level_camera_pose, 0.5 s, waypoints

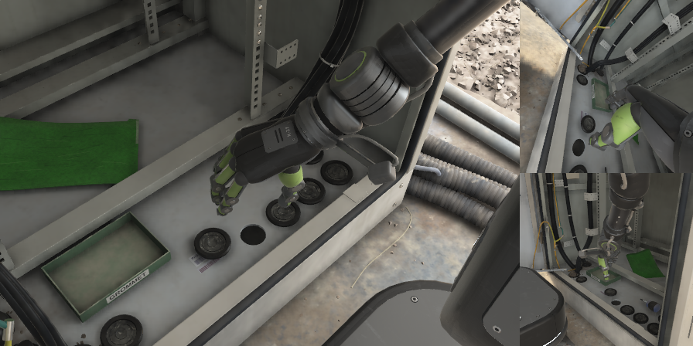R 14 561 455, -11 99 6, -98 -9 -20, 68, tips 16 8 114, 25 92 112, 6 92 114, -11 93 111, -29 91 94. Camera 807, 3 74 67, 100 -4 0
R504640364489599506402491480068t500500500i500500500m500500500r500500500l500500500

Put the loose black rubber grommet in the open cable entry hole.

R497649362474595516405472516068
